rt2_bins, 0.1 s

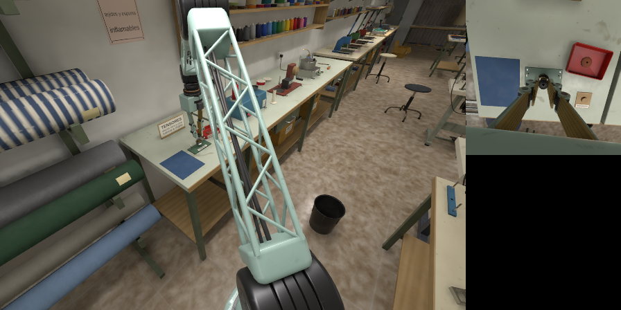R 803 -506 982, 0 0 -100, -8 -100 0, 25. Camera 33 142 1607, 48 -61 -62, -79 -62 0

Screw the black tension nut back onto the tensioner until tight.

0 128 128 128 128 128 118 204
